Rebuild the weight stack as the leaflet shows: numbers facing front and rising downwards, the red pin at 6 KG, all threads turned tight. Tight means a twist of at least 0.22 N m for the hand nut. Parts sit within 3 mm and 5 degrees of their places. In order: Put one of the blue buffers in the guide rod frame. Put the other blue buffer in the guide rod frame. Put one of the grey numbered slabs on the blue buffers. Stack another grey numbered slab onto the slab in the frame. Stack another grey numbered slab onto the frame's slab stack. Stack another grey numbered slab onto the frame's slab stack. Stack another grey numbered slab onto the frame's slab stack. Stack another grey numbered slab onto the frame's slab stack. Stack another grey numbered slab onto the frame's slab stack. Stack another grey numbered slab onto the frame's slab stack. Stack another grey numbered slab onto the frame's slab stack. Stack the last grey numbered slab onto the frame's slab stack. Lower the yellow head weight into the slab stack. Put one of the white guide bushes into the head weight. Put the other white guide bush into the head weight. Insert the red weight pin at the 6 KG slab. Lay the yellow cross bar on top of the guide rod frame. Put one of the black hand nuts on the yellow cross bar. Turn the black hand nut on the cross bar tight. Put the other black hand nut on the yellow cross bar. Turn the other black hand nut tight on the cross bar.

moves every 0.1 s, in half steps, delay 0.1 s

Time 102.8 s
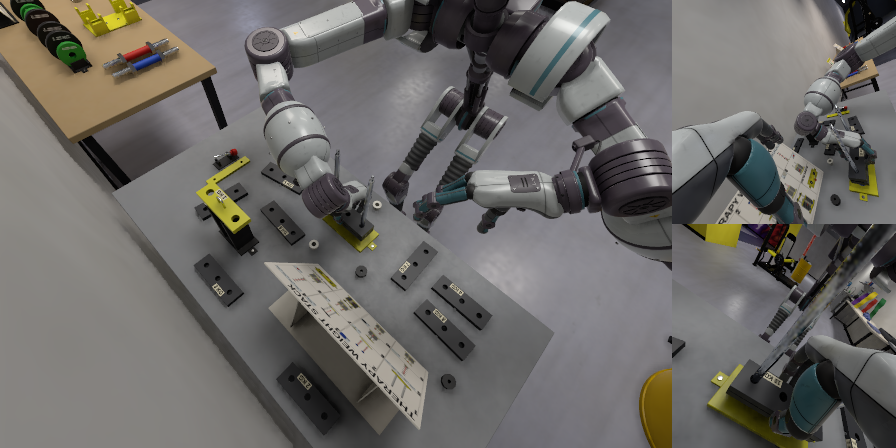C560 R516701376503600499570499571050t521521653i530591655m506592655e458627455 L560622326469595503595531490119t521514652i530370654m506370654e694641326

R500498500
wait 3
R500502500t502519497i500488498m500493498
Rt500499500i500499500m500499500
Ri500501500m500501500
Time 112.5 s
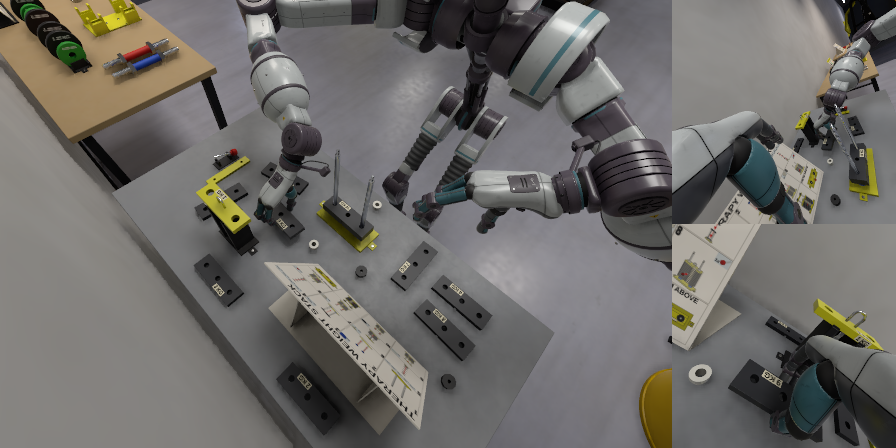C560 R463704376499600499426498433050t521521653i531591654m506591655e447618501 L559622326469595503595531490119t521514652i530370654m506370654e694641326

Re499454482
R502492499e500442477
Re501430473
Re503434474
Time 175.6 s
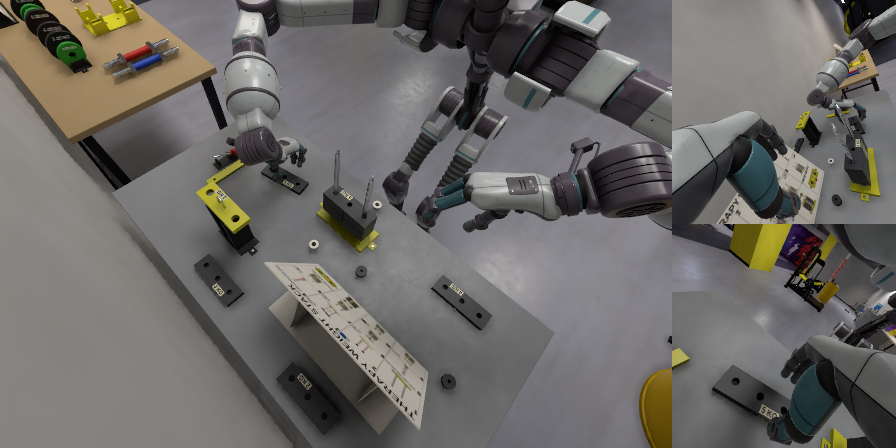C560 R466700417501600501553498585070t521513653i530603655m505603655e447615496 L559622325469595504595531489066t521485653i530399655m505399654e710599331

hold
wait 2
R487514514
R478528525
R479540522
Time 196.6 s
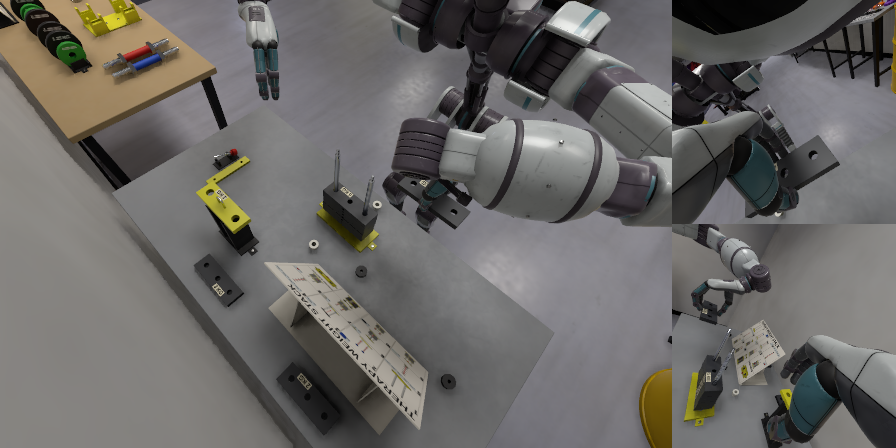C560 R464622418504595469513469406067t521514653i530602655m506602655e467601570 L559642356501600500429501429049t521479653i530409654m506409655e642581313

L406438558e400462522
L399446553e395466527
L394458551e395470532
L394478544e393484534
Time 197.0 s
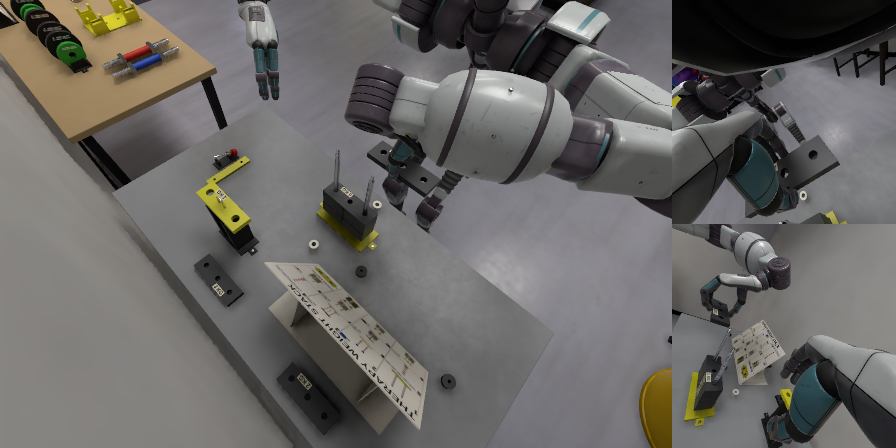C560 R464622418504595469513469406067t521514653i530602655m506602655e467601570 L539629368501600501430501429049t521479653i530409654m506409655e620573317

L400496536501500504500e403494533
L422516524e428506524
L453526511e456514512
L480524503e478514504
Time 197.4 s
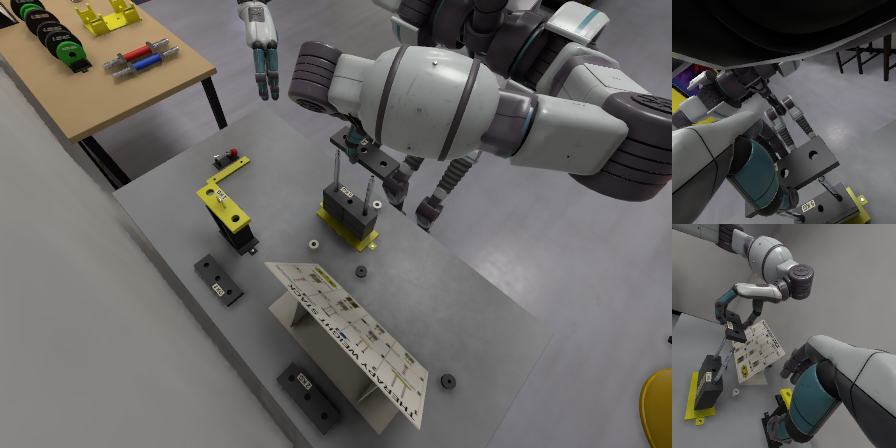C560 R463622418504595469513469406067t521514653i530602655m506602655e467601570 L518629376501600502430502429049t521479653i530409654m506409655e599572324

L496510499e496502501
L502498499e504498499
Le504498499
hold
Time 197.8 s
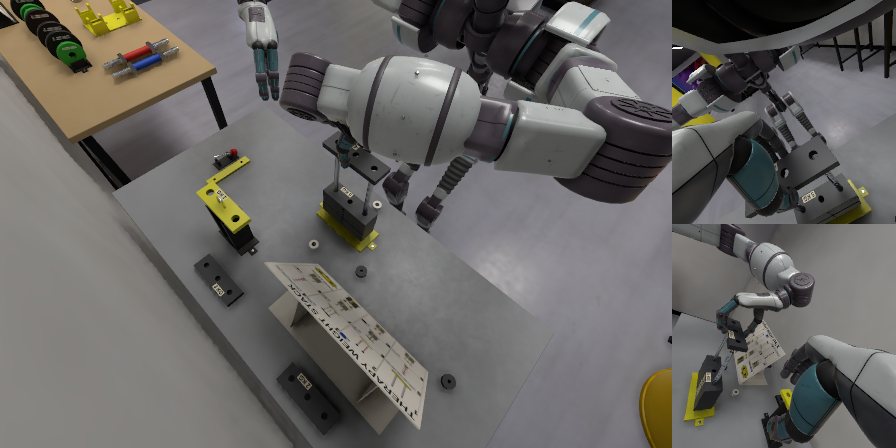C560 R464622418504595469513469406067t521514653i530602655m506602655e467601570 L515633376500600502430501429049t521479653i530409654m506409655e596574325

hold
hold
hold
hold
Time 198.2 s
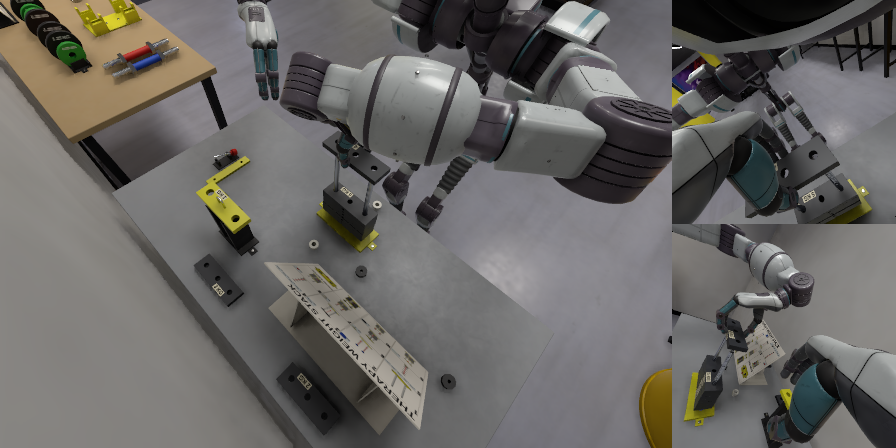C560 R464622418504595469513469406067t521514653i530602655m506602655e467601570 L515633377500600502430501429049t521479653i530409654m506409655e596574325

hold
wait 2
L502492499
hold
hold
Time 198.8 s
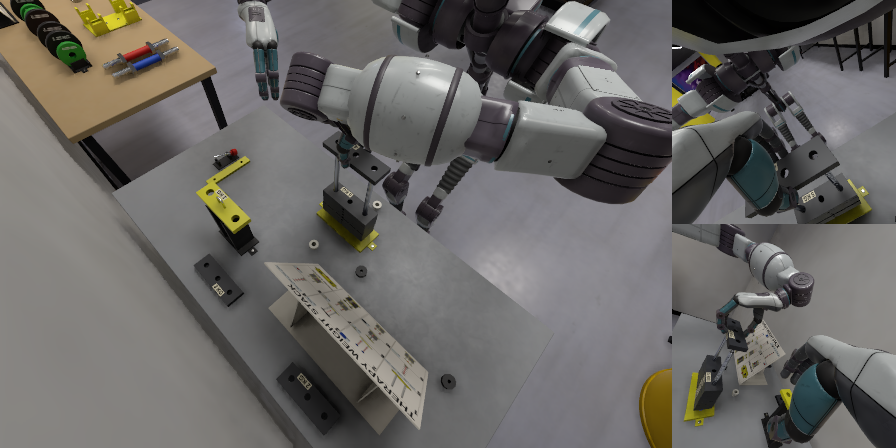C560 R464622418504595469513469406067t521514653i530602655m506602655e467601570 L515633376500600502430501429049t521479653i530409654m506409655e597574324

hold
L502504501499500502500
L502516501497502505500e503504497
L502520501e501506498
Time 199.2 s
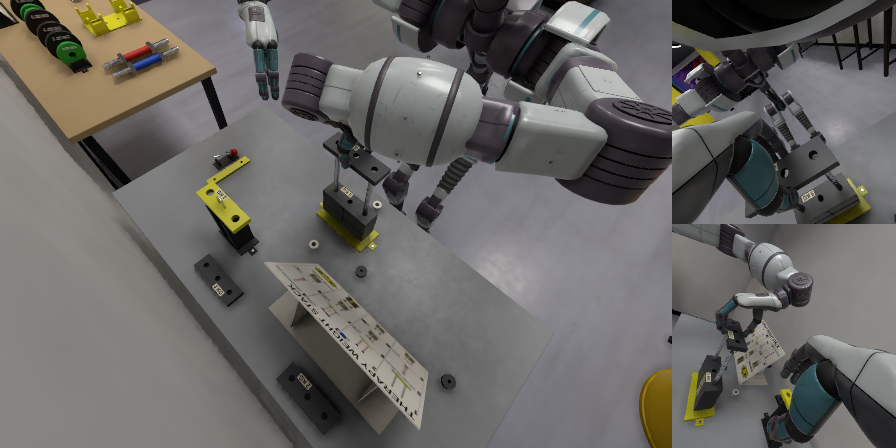C560 R464622418504595469513469406067t521514653i530602655m506602655e467601570 L516634376499600501430500429049t521479653i530409654m506409655e597574324

L502518501e499506498
L502514501e499506498
L501510502e499506498
L501508502e498508499
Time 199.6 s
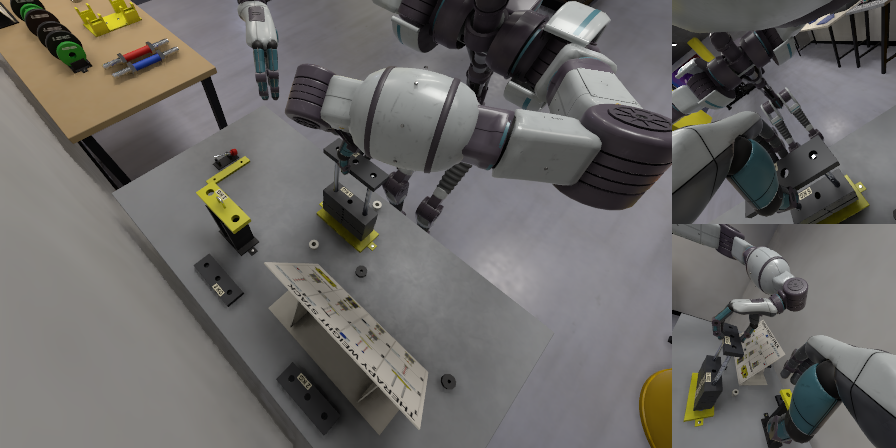C560 R464622418504595469513469406067t521514653i530602655m506602655e467601570 L516639376498600500429499429049t521479653i530409654m506409655e597576324

L500506500e500500500
hold
hold
L502494501
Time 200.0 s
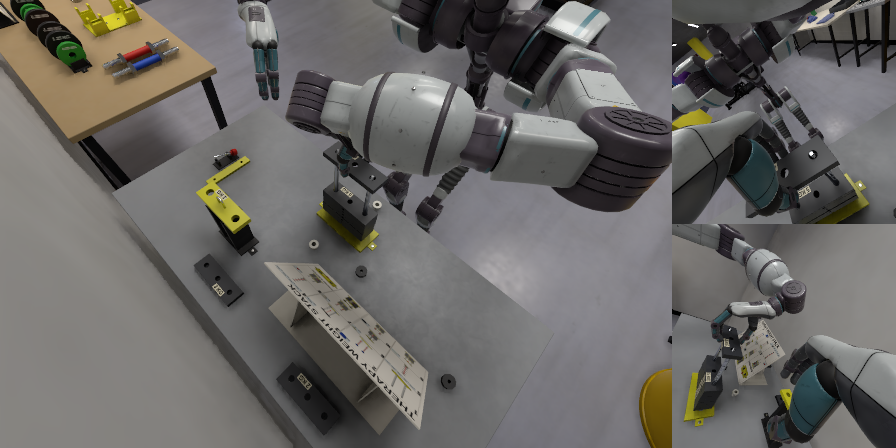C560 R464622418504595469513469406067t521514653i530602655m506602655e467601570 L516642376498600501429499429049t521479653i530409654m506408655e597577323

hold
hold
L502516501
L502542501e495524495
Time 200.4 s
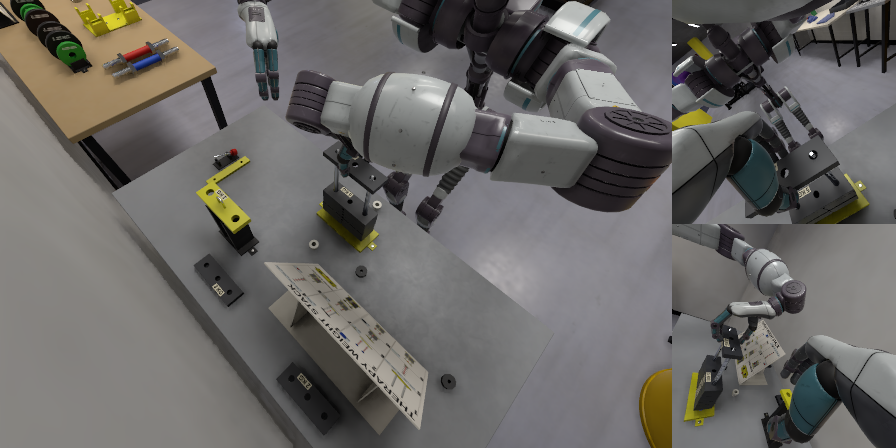C560 R464622418504595469513469406067t521514653i530602655m506602655e467601570 L516642376498600500429499429049t521479653i529409654m506409655e597577323

L502564501e494532493
L502574501e492536494
L502578501e490538494
L502576501e491536496
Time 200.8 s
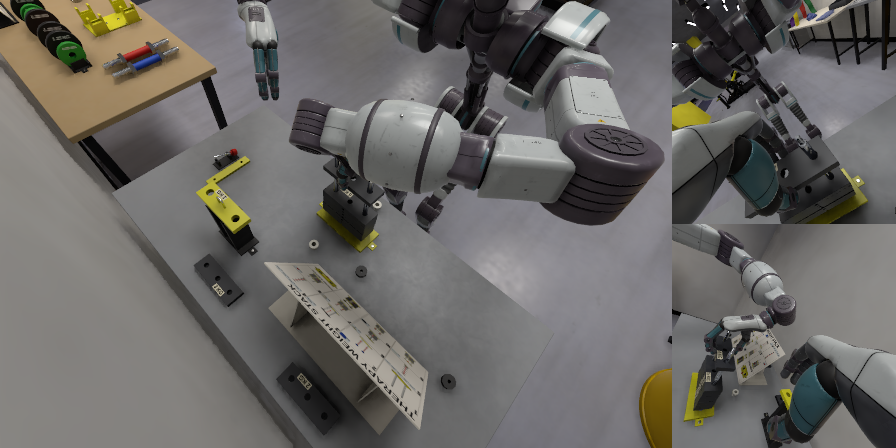C560 R464622418504595469513469406067t521514653i530602655m506602655e467601570 L516657376498600500429499429049t521479653i529409654m506409655e596584322

L502568501e493536496
L502558501e491530498
L502544501t502462490i500523495m500512497e492520500
L502530501e498516499
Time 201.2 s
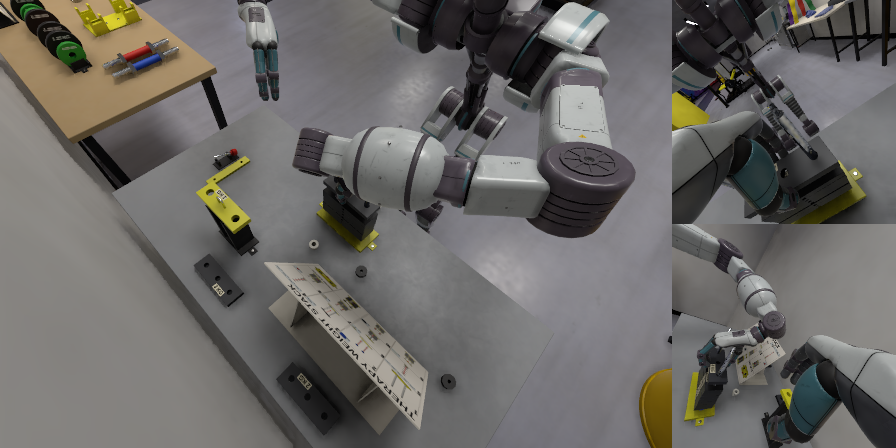C560 R464622418504595469513469406067t521514653i530602655m506602655e467602570 L515672376498600501429499429049t521479653i529409655m506409655e594592321

L503526503e496518499
L502514501e494508502
L502504501e500500500
Le500500500
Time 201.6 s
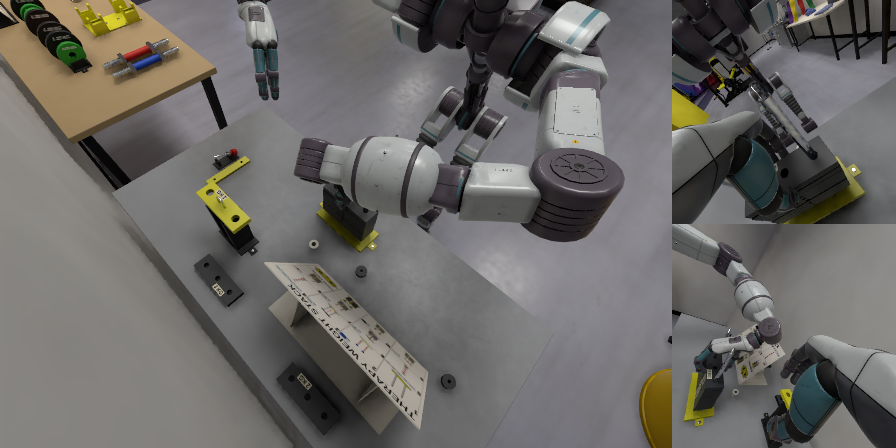C560 R464622418504595469513469406067t521514653i530602655m506602655e467601570 L516678376498600501429499429049t521479653i530409655m506409655e593595321

hold
L502496501
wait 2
Rt506503501i500504500
Rt535520499i501523497m500514502
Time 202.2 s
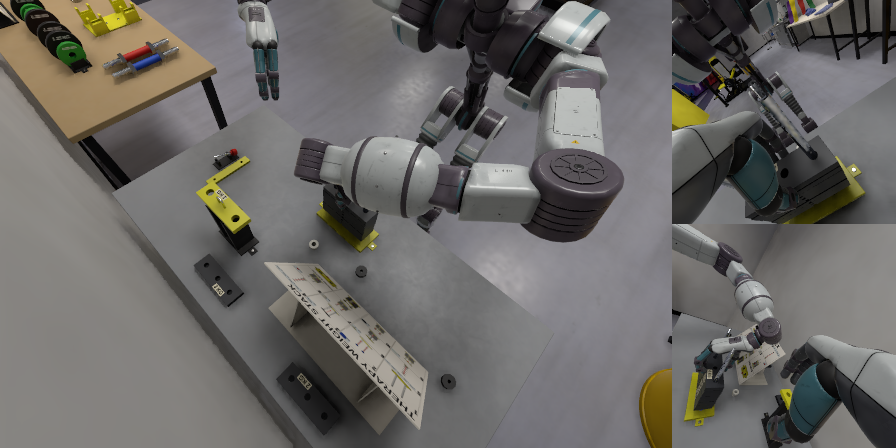C560 R464622418504595469513469406067t522514653i530602655m506602655e467601570 L516678376498600501429499429049t521479653i530409655m506409655e593596321

Rt562549485i504549486m500545499
Rt560574463i506557476m500571483
Rt526584446i506548471m500562476
Rt490568453i503526479
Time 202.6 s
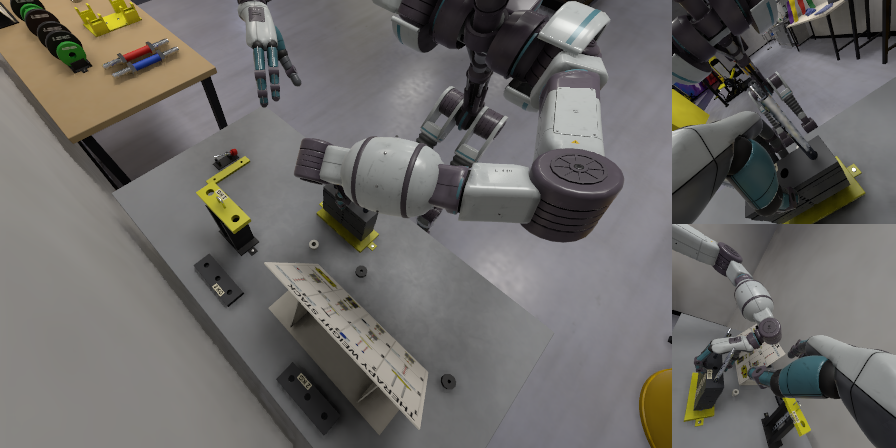C560 R464622418504595469513469406066t592574630i535657637m506662648e467601570 L516678376498600501429499429049t521479653i530409655m506409655e593596321

Rt481538473i502513487m500513489
Rt490510494i499500500m500503497
Rt496492507i492473523m500476515
Rt492474515i487432537m500418520
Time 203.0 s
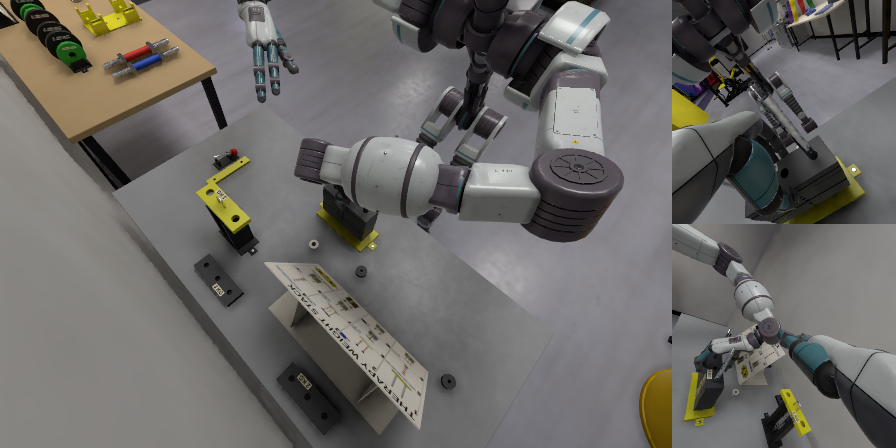C560 R464622418504595469513469406034t578624594i537674624m506682633e467601570 L516678376498600501429499429049t521479653i530409655m506409655e593596321

Rt478459514i491401527m502382481
Rt463448502i497415508m503405448
Rt464456492m504457448
Rt475472492i501481496
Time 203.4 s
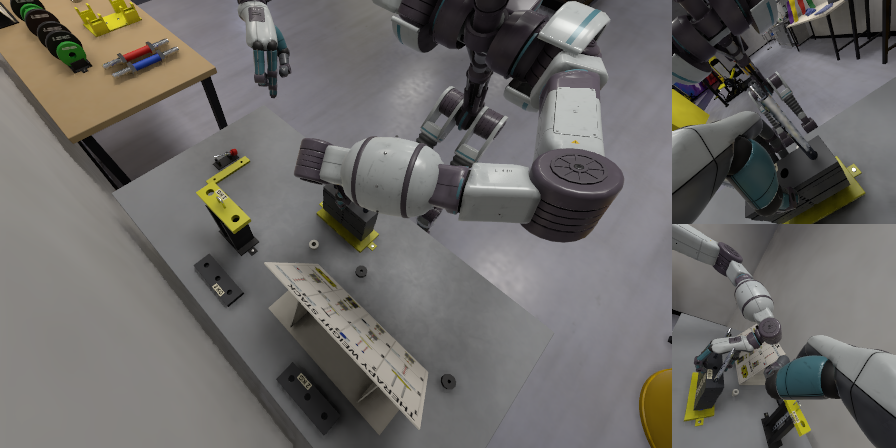C560 R464622418504595469513469406000t548576608i525570656m508558611e467601570 L516678376498600501429499429049t521479653i530409655m506409655e593596321

Rt490489495i501495499m500497491
Rt496497497i501495499m500500494
Rt498499498i500498499 L502500501t501480497i500512498m500506498
Rt498499498i500497499 Lt501500500i500501500m500501500
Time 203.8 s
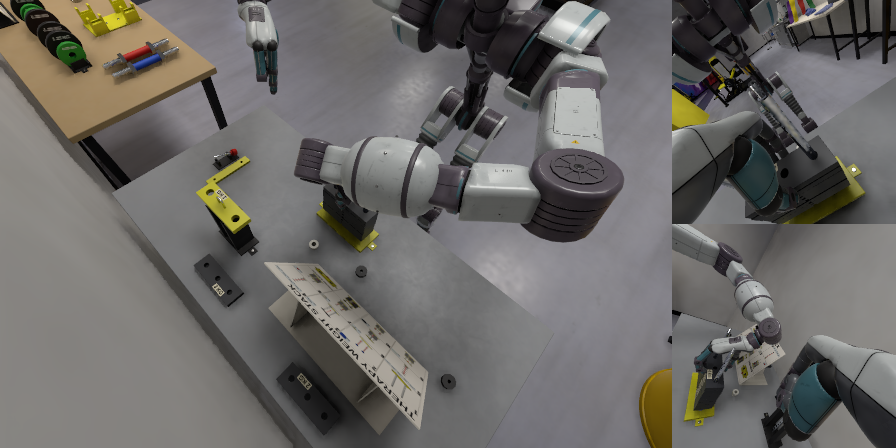C560 R464622418504595469513469406000t532555602i526562654m508554594e467601570 L516678376498600501429499429049t521479653i530409655m506409655e593596321

Ri500498499 L502500501t500501500i500499500m500499500
Ri500499500
Lt500499500i500499500m500498500
Lt500499500i500498500m500498500
Lt500503500i500494500m500495500
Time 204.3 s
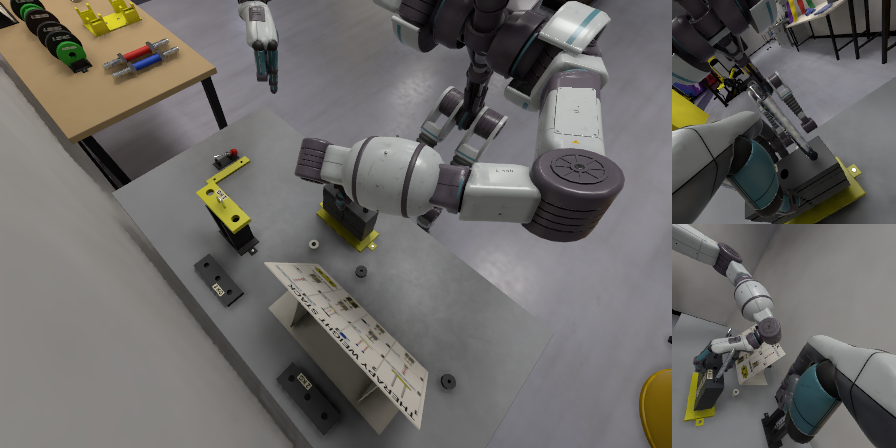C560 R464622418504595469513469406000t530555600i526560654m508555593e467601570 L516678376498600500429499429054t521483653i530408655m506407655e593596321

Lt500505500i500492500m500493500
Lt501505499i500493499m500493499
Lt501501500
Lm500498500
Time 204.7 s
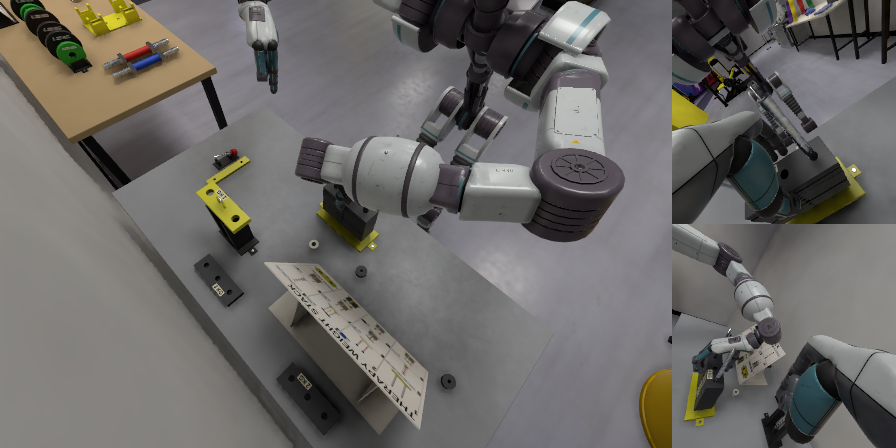C560 R464622418504595469513469406000t530554600i526560654m508555593e467601570 L516678376498600500429499429066t521487653i530400655m505400655e593596321

Lt500498500
R495492497504508501500 L500486500
R485476492508520500500 L500460500e501472504
R464472477513534501500 L500428500e504456505
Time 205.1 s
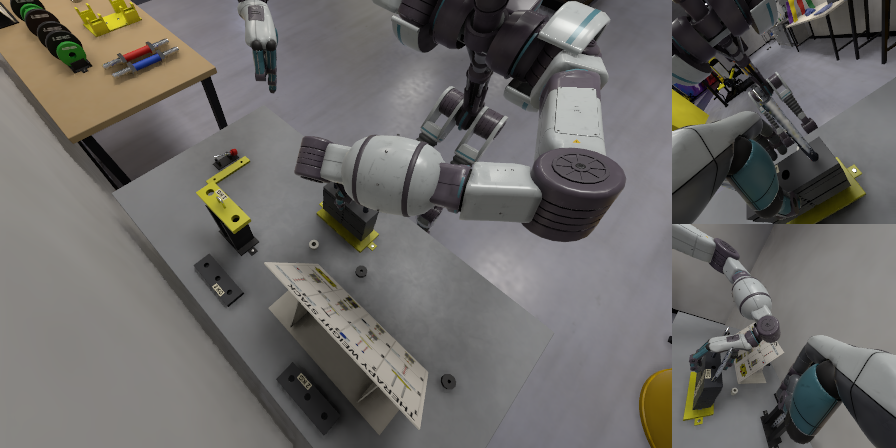C560 R463621418503596471509471405000t530554600i526560654m508555593e467601569 L516676376498600500429499429066t522485653i530399654m505398655e593596321

R436484458515546500500 L500402500e509448504
R415504441518552499500 L501390498501492498500e518448503
R407518427518552497500e461444407 L502380491503478497500e533444499
R408534418516550498500e463446396 L512388478505460496500e557454490
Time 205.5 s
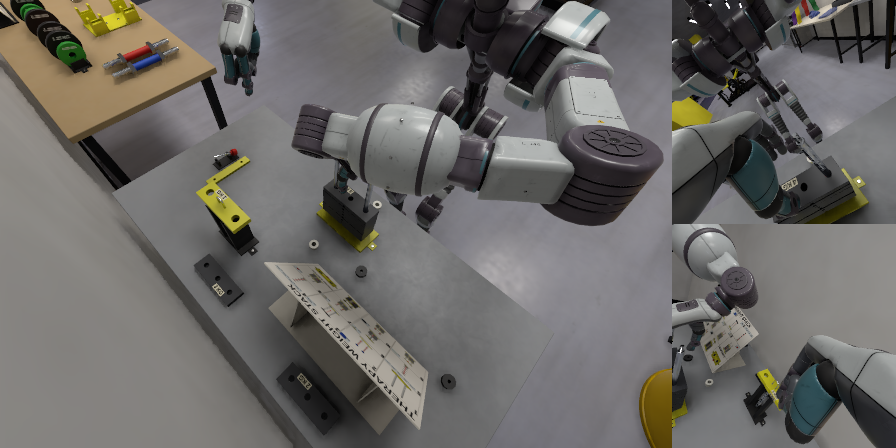C560 R448619409497598483476482404000t530554600i526560654m508555593e461593558 L516654377498600501432499427066t522485653i530399654m505398655e596585322

R416542416516550498500e465454389 L527400463507444494500e586464480
R424548413515548496500e468462380 L540416451509434493500e609476474
R429552410513546496500e473468375 L546432441511430495500e625486473
R433560409511544495500e478478371 L551452436512430497500e637494476
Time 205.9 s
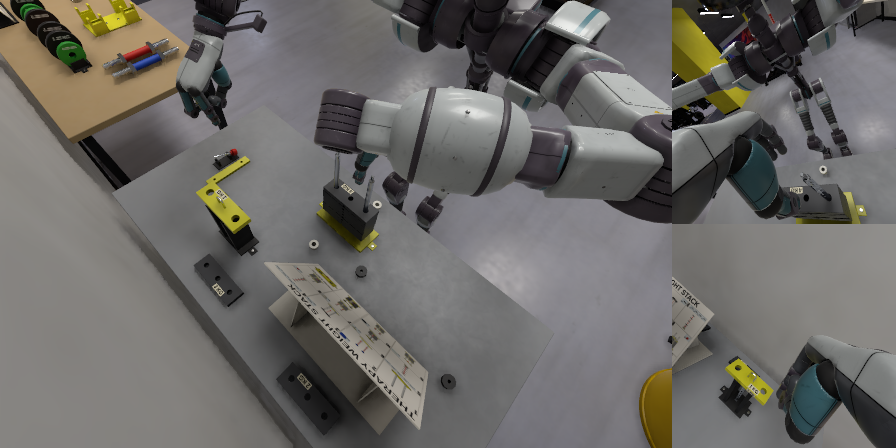C560 R430628391499600495444495417000t530554600i526560654m508555593e454583535 L522634369501600505468505405066t522485653i530399654m505398655e612576318

R437564410511542495500e485486367 L553462431510430499500e642502481
R442570410510540493500e491494365 L556470432511430501500e651508489
R450576410509540493500e497506364 L560474431511430501500e652528493
R457580412509540493500e502516366 L559478429511432503500e651548499
